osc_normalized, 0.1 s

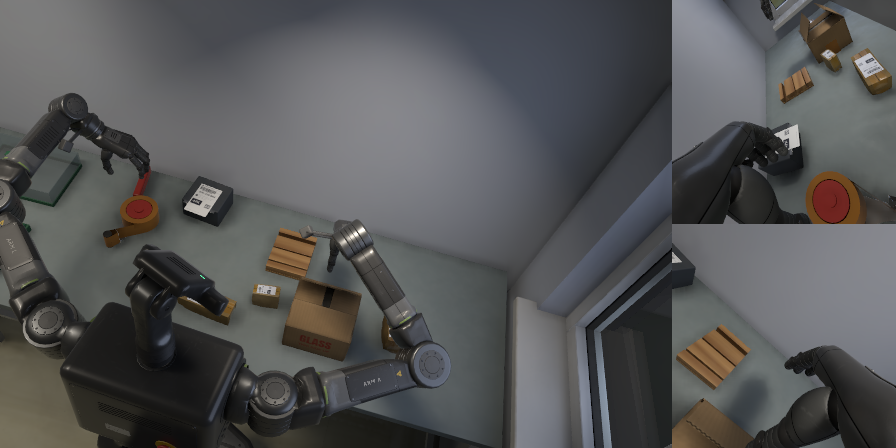R 487 -237 260, 0 0 -100, 99 17 0, 96, tips 25 -3 126, 21 106 124, 4 111 125, -13 115 119, -29 107 100. L 549 377 222, 2 -7 -100, -25 97 -7, 69, tips 14 -5 124, 21 -88 125, 4 -88 125, -12 -89 122, -27 -91 109. Base. Camera -348 -282 1387, 63 5 -77, 27 -95 16

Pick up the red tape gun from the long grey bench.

[0.000, 0.000, 0.000, 0.000, 0.000, 0.000, -1.00, -0.018, 0.001, -0.001, 0.000, 0.000, 0.000, 0.000, 0.000, 0.000, 0.000, 0.000, 0.000, 0.005, -0.008, 0.007, 0.000, -0.001, -0.007, 0.000, 0.000, 0.000, -0.45, 0.004, 0.009, 0.000, 0.000, -0.017, 0.000, -0.001, -0.009, -0.004, 0.000, -0.008, 0.000, 0.000, -0.009, -0.004, 0.000, 0.000, 0.000]
